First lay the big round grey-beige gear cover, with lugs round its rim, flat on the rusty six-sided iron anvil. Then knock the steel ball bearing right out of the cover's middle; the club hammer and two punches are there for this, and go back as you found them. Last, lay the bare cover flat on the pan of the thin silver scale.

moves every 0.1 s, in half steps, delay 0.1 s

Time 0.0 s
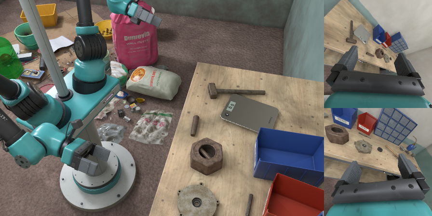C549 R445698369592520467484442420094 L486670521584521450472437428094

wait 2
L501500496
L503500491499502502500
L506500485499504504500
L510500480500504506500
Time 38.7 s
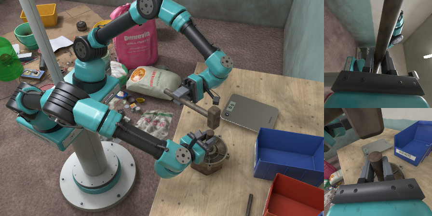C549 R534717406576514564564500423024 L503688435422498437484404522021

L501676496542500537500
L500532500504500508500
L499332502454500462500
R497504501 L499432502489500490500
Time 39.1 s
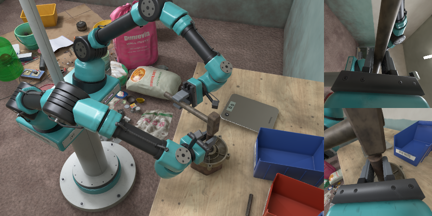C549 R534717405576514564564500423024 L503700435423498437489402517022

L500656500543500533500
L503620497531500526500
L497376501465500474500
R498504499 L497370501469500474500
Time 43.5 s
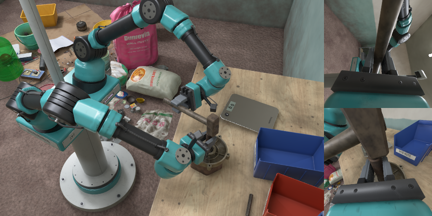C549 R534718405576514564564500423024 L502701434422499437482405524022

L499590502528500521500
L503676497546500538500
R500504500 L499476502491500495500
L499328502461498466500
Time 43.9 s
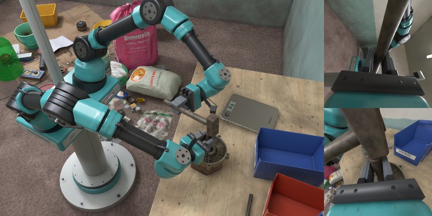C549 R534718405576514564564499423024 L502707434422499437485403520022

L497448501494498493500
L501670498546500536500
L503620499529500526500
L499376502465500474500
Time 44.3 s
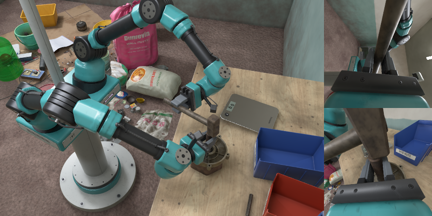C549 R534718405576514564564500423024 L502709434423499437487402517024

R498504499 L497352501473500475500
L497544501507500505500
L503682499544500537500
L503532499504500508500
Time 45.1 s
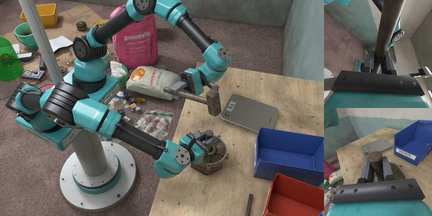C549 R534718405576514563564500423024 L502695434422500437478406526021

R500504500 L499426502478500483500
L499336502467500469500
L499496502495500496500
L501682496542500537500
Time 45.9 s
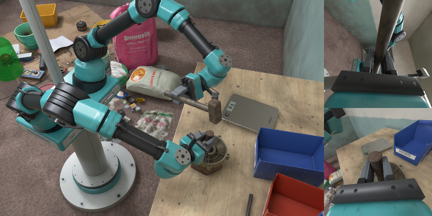C549 R534718405576514563564500423024 L502687434422499437475409532021

L503678497544500537500
R500504500 L499480502491500497500
L499328502458500463500
L497452501493500491500
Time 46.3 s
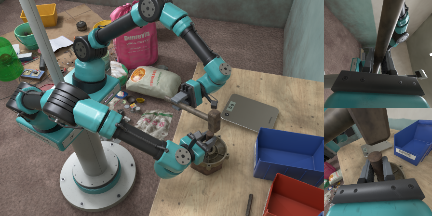C549 R534718405576514563564500423024 L502695434422499437479406528021

R500504500 L501670498544500536500
L503622499529500526500
L499380502469500476500
L497352501476500478500
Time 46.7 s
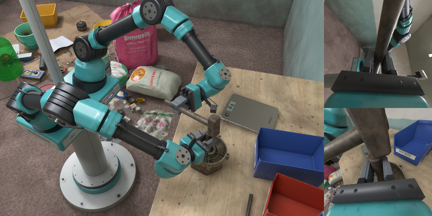C549 R534718406576514563564500423024 L502703434422499437484403521021

L497544501508500507500
L503682499544500537500
L502528501502500505500
L500324500455498460500
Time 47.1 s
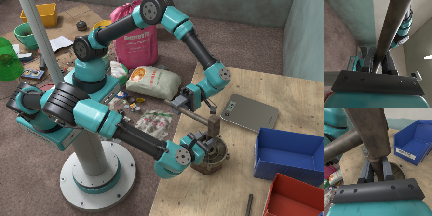C549 R534718405576514563564500423024 L502708434422499437487402518023

L497310501457500465500
L497414501478500483500
L503494499496500499500
hold
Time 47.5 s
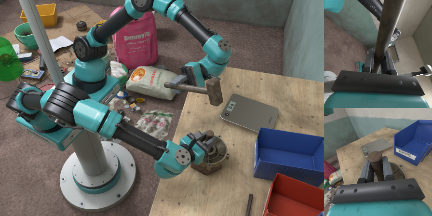C549 R534718405576513563564500423024 L502680434422499437470412537021

L502498501493500495500
L500496500492500493500
L498498499490500492500
L494502500490500492500
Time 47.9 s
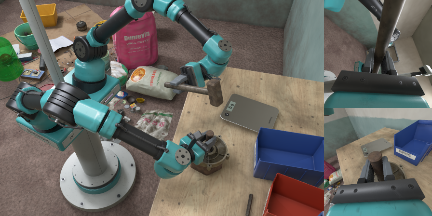C549 R534718405576514563564500423024 L502680434422499437470412537021

R500504500 L492550499503500503500
L496658499535500528500
L501724498554500544500
L500564500511500510500
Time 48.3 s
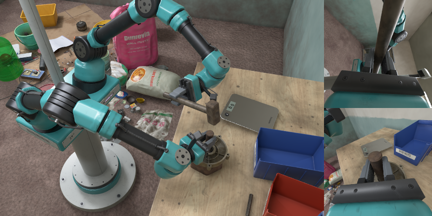C549 R534718405576514563564500423024 L501703434423500437484403520021

L500340500454500462500
R498504499 L497372501472500477500
L497582501523500517500
L503682497547500539500
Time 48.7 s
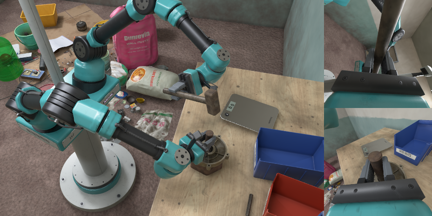C549 R534718405576513563564500423024 L501693434423499437475408531021

R500504500 L498502499497502501500
L499324502458500463500
L497410501488500487500
L500632500540500530500
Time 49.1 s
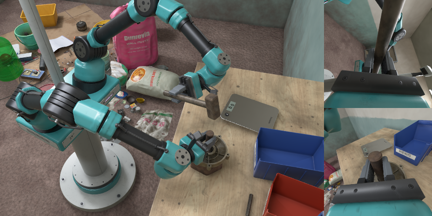C549 R534718405576513563564500423024 L501687434422499437472411536021

L501666496542500537500
L499450504485500490500
R498504499 L499324502461500466500
L497452501494500493500
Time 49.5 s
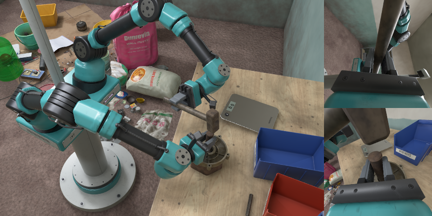C549 R534718405576513563564500423024 L501696434422499437478407529021

L501668498544498536500
L501636498532498529500
R500504500 L499404502472500479500
L499330502466500470500
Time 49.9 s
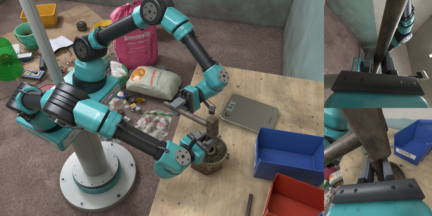C549 R534718405576513563564500423024 L501706434423499437483404523021

L499494502505500504500
L501686498549500540500
L500596500523500519500
L499364502462500469500
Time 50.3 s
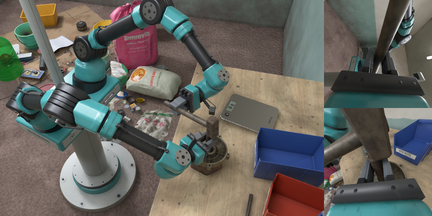C549 R534718405576513564564501423024 L501711434423499437488402516026

R498504499 L499350502465500472500
L497538501511500510500
R503504499 L501690498549500540500
L500548500511500510500
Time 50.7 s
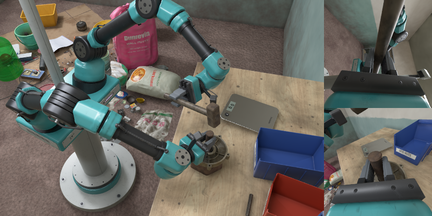C549 R534718405576513564564501423024 L501704434423500437485403519021

L499338502456500463500
L499376502474500478500
R499504502 L498590499525500520500
L503686497547500541500
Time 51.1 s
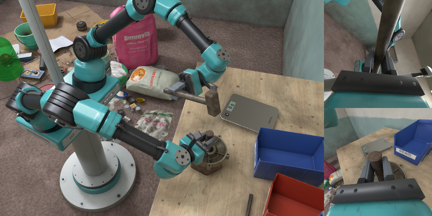C549 R534718405576513563564500423024 L501693434423500437475408530021

L499502502497500501500
L499326502460500464500
R498504499 L497410501487500489500
L500630500539500532500
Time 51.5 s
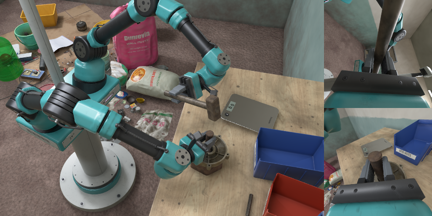C549 R534719406576514563564500423024 L501687434422500437472411535021

R503504499 L503668497544500537500
L499452502485500490500
L499326502461500466500
L497454503494500493500
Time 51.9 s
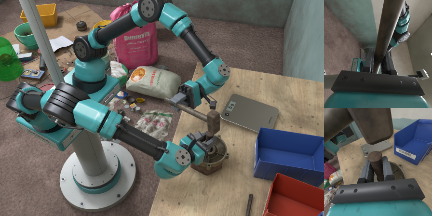C549 R534719405576513563564500423024 L501696434422499437478407528021

L501672498546500536500
L501640498534500530500
L499404502472500479500
R498504499 L497332501469500469500
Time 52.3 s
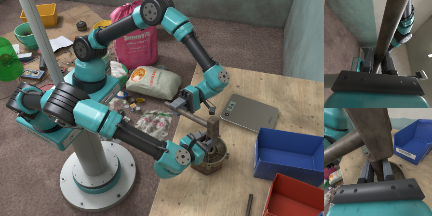C549 R534719406576514563564500423024 L501706434422499437485403521021

L497494501495500496500
L501682498542500537500
R503504499 L503596499522500521500
L499366502459500466500
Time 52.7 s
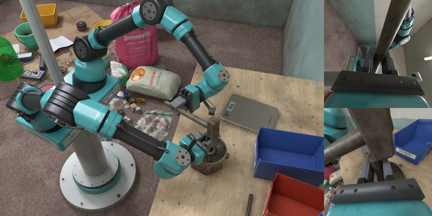C549 R534719405576514563564500423024 L501711434422499437490402514027

L499352504464500470500
L497540501512500509500
L503690497547500539500
L500548500509500510500
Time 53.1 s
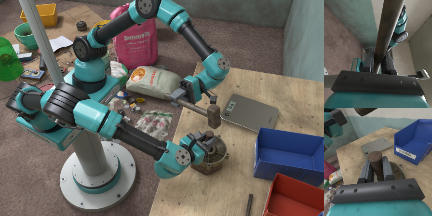C549 R534719405576514563564500423024 L501705434422500437486403517021

L499336502456500463500
R498504499 L497302503454500462500
L497396501
L503482499493500495500
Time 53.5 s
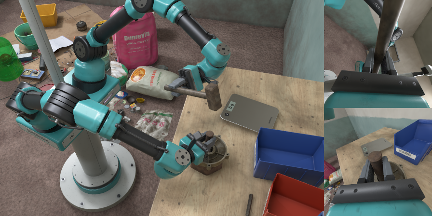C549 R534719405576514563564500423024 L501682434422500437469413538021

R500504500
L502498501491500495500
L500498506489500494500
L498502512489500496500
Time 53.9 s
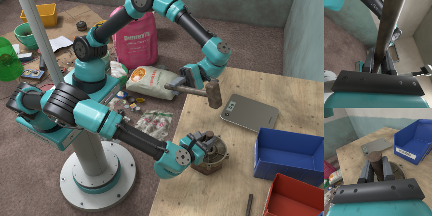C549 R534719405576514563564500423024 L501682434422500437470413538021

L498574512510500512500
L499690504546500538500
L500700500549502541500
L500500500493502495500
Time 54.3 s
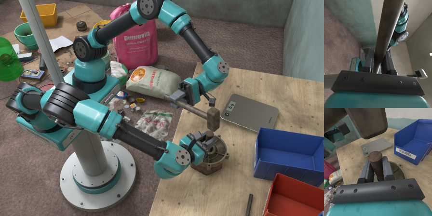C549 R534719405576514563564500423025 L501708436423498437489402518022

L500322500460500464500
L497406501486500486500
L498630499538500531500
L503664497542500537500
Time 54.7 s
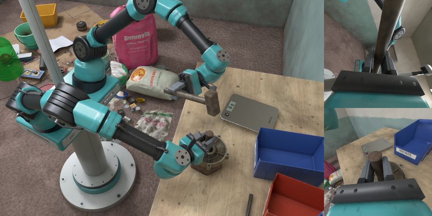C549 R534719405576513563564500423024 L501697436422499437478407529021

L499450502485500490500
L499324502460500464500
L497450501492500493500
L500668500544500536500
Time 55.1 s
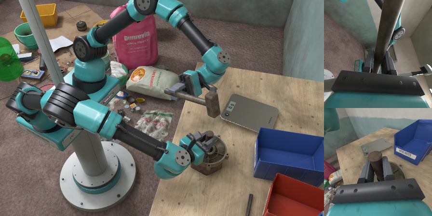C549 R534719405576513563564500423024 L501688436422498437473411537021

L503636499534500530500
L497404501473500480500
L497330501467500469500
L499494502493500495500
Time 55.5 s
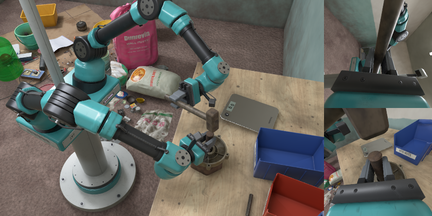C549 R534719405576513563564500423024 L501695436422499437479406528021

L503686499542500537500
L501600498521500523500
L497364501459500466500
L499352502464500470500
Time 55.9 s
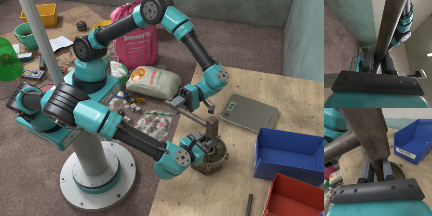C549 R534719405576513563564500423024 L501705436422498437484404524022

L499540502510500508500
R503502499 L503694497547500539500
L498550499511500510500
L499338502456500463500
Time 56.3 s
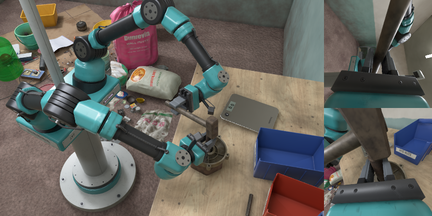C549 R534719405576513564564500423024 L501712436422497437487403520024

R498502499 L499380504474500478500
L498590499525500520500
R503502499 L501686496547500541500
L499502502497500501500
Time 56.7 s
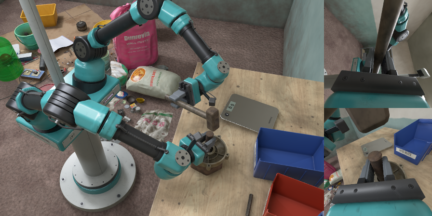C549 R534719405576513564564501423024 L501708436422498437487403519022

R500502500 L499326502458500463500
L497412501484500486500
R500502500 L498636499536500528500
L503668499543500535500
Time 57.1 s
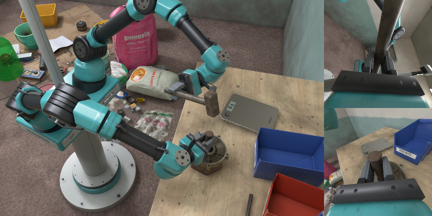C549 R534719405576514563564500423024 L500691436422498437474410535021

L499458502486500491500
L499326502461500466500
R498502499 L497450501492500493500
L501672498546500536500
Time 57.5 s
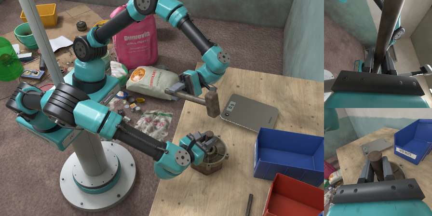C549 R534719406576514563564500423024 L500688436422498437473411537021

R503502499 L503638499534500530500
L499406502472500479500
R500502500 L497334503467500469500
L497490501494500493500
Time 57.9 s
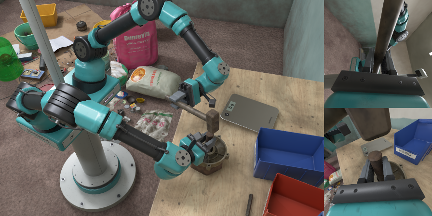C549 R534719405576513563564500423024 L501695436422498437479406528021

L501684498542500537500
L503598499521500523500
L499366502459500468500
L499352502464500470500
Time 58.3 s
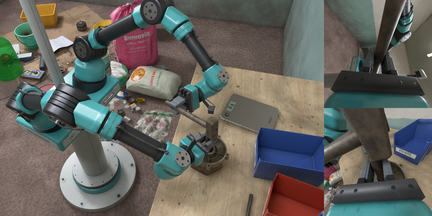C549 R534719405576513563564500423024 L501705436422498437484404524021

L497542501510500508500
L503692499547500539500
L500552500511500510500
L499336502456500463500
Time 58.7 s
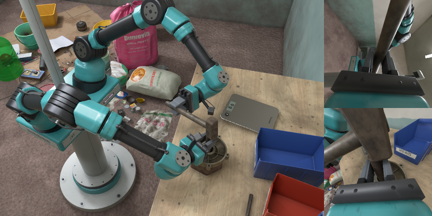C549 R534719405576513563564500423024 L501712436422497437488403520024

L499376502475500476500
L497588501525500518500
L503686497546500538500
L500502500496500500500
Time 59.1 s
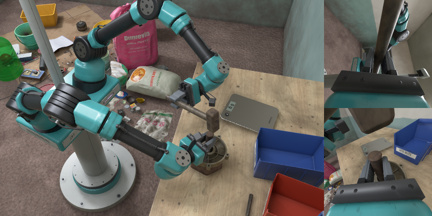C549 R534719405576513563564501423024 L501708436422498437488402518022

L499316502454498462500
R497502501 L497312503457498465500
R500502500 L497422501481500482500
L501494498
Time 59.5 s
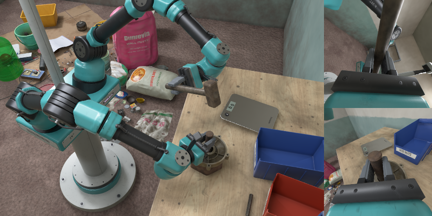C549 R534719405576514563564500423024 L501683436422498437469414541021

hold
hold
L500498500491500495500
L501498503
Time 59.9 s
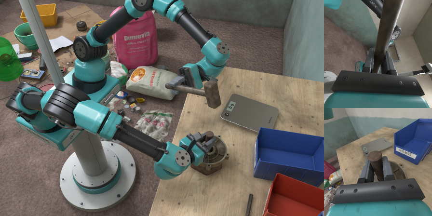C549 R534719405576513563564500423024 L500683436422499437470413539021

L502498511494500498500
L501542513507500509500
R500504500 L502652507536500530500
L500724500554502545500
